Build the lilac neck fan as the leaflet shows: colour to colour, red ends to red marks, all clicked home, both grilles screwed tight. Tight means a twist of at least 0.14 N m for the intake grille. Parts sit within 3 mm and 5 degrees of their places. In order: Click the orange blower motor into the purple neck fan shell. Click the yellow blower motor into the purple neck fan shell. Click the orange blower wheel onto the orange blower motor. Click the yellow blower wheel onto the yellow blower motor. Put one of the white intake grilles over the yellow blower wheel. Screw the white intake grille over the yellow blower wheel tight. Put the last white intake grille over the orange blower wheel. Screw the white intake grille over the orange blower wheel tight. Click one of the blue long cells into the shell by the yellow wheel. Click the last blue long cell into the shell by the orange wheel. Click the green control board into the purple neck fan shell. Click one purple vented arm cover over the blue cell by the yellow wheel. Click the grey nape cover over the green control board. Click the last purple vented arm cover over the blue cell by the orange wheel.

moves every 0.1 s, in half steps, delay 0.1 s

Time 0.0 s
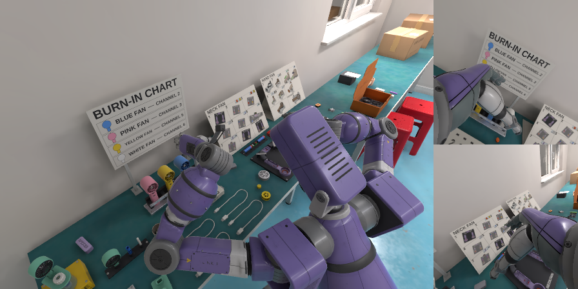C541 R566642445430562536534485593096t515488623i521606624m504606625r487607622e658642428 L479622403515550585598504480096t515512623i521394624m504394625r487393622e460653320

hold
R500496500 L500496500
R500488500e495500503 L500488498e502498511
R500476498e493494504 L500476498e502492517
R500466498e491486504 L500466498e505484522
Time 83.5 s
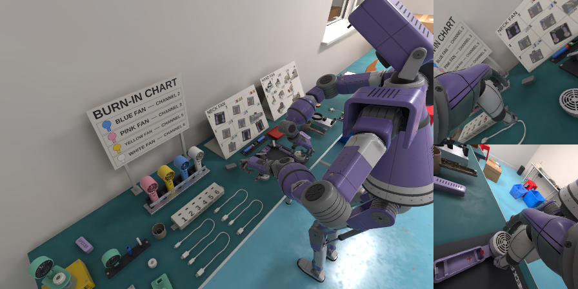C541 R606713473500600499600500495064t515507624i524586625m506587625r490541566e634630506 L531697428464592516567537436067t515494624i524413625m506412625r490460566e568628337

Rt500505500i499496500m500496500
Ri499495500m500495500
R500500500500502500500t500505500m500495500e496494499
Rt500504500i500495500m500495500
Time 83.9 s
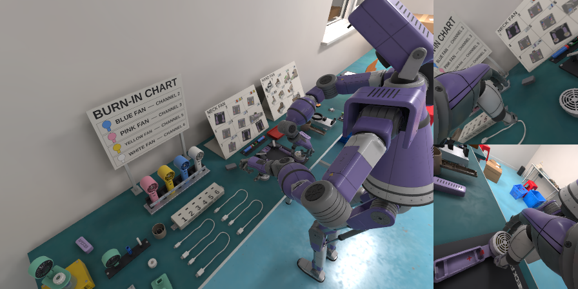C541 R606713473500600500600500496058t515510624i524583625m506584625r490541566e633630505 L531697428464592516567537436067t515494624i524413625m506412625r490460566e568628337

Rt500499500i500495500m500495500
Ri500499500m500495500
R500500500500514500500t500507500i500498500m500498500r500500499
R500502502500544500500t501517498i500493499m500494498r500500497
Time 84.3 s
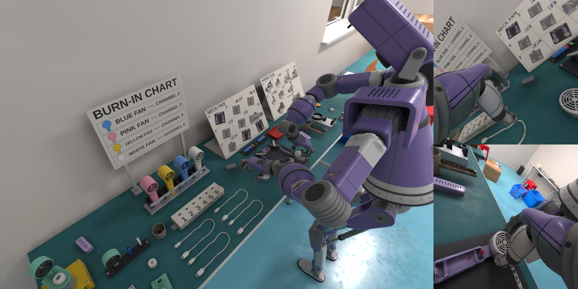C541 R607713473500600500600500495055t515510624i524580626m506579625r490541566e633630505 L531697428464592516567537436067t515494624i524413625m506412625r490460566e568628337

R500502502500574500500t501525496i499489498m499490497
R500502500500598500500m499489497r500500497e552512543
R500500500500610500500t502524496i499487498m500487497r500500497
R502500500500614500500e577508557
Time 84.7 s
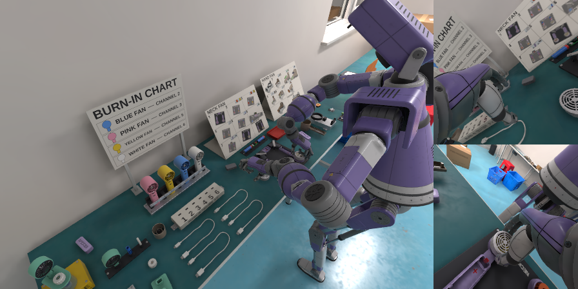C541 R606713473500600500588500452051t514513624i524579625m506579625r490541563e639632511 L531697428464592516567537436067t515494624i524413625m506412625r490460566e568628337

R502500500498612501500r500500497
R502500500498614501500t503524496r500501497e594504555
R502500500500614500500
R502502500500612500500t504524496r500501497
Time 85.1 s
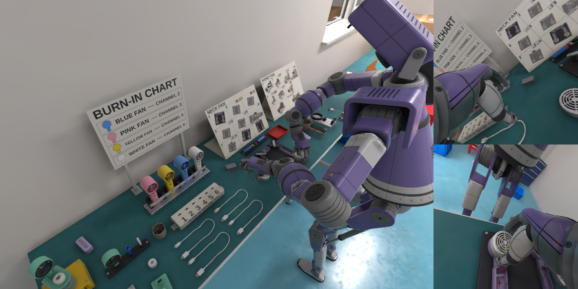C541 R606713473500600500526500404051t514513624i524579625m507579625r490541559e656633522 L531698428464592516567537436067t515494624i524413625m506412625r490460566e568628337

R502502500500610502500e579486533
R502502500498600501500
R502500499498588501500r500501499e568516510
R503500495498584500500e590566486
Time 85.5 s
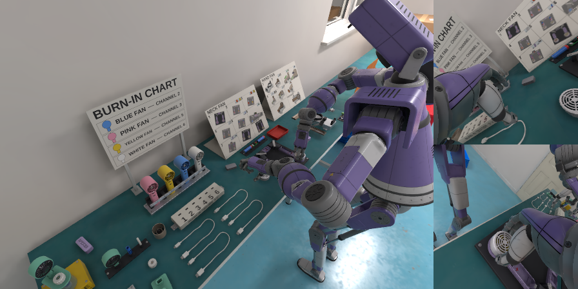C541 R606713473500600501460501408051t515513624i524579625m507579625r490542557e671631528 L531697428464592516567537436067t515494624i524413625m506412625r490460566e568628337

R503500495500588500500e601594462
R503500497500592502500
R503502497501600502500
R501500496500610502500t506524496
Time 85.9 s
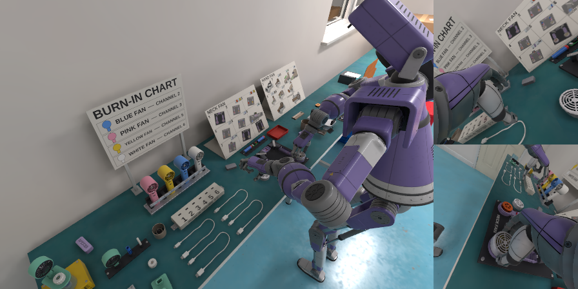C541 R606714473501600500411501454050t514513624i524579625m507579625r490543556e688646522 L531697428464592516567537435067t515494624i524413625m506412625r490460566e568628337

R501500496500616500500 L500500500
R501500496502614500500e504588402
R501500496502616500500
R501500496502612500500e466570391
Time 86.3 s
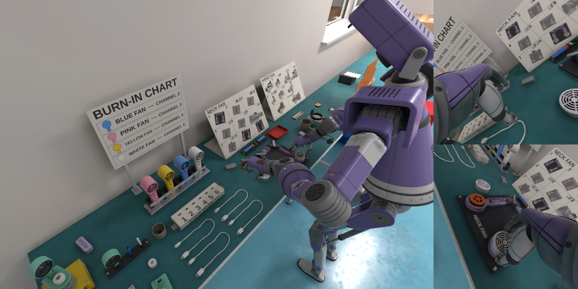C541 R606714473501600499405501530051t515513624i524579625m507578625r490543556e695664505 L531697428464592516567537435067t515494624i524413625m506412625r490460566e568628337

R499500496502602500500
R499500496502586500500
R499500496502552500500
hold
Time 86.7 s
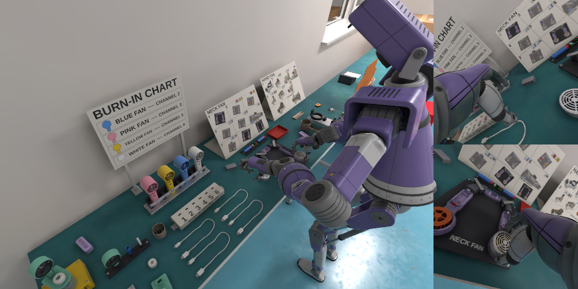C541 R607714473500600499447501585051t516513624i524579625m507578625r490543556e688675485 L531697428464592516567537436067t515494624i524413625m506412625r490460566e568628337

hold
Rt503524496i498489499m499489498
Rt501511499i499495500m500495499
Rt499500500i501500500m501500500
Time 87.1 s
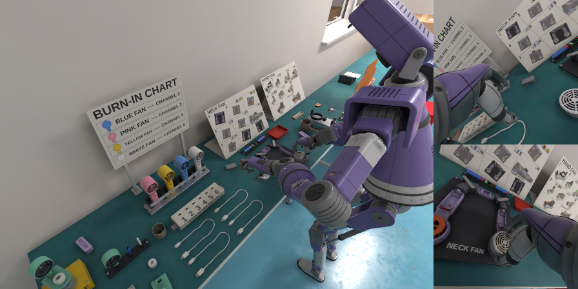C541 R607714473500600500454500589051t516513624i524579625m506578625r490543556e687676482 L531697428464592516567537436067t515494624i524413625m506412625r490460566e568628337

Rt500499500i501501500m501501500
R499500496500492500500t500498500i500501500m500501500
R499500498500464500500t501498500i500502500m500502500e514486538
R499500498500434500500t501497500i500503500m500503500
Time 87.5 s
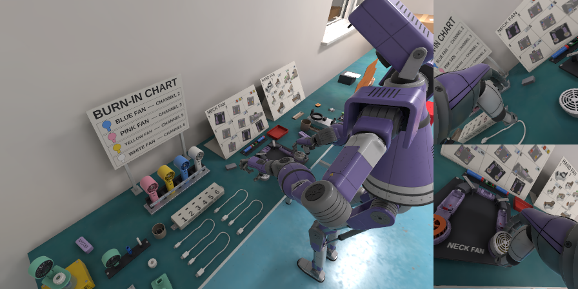C541 R607714473500600500454500589054t515511624i524581625m507580625r490543556e687676482 L531697428464592516567537436067t515494624i524413625m506412625r490460566e568628337

R500500500500408500500t500496500i500505500m500506500r500498504
R500500500498394500500m500505500r500499505e538438608
R500498500498390500500m500503500r500499506
R500498500498386500500r500499506
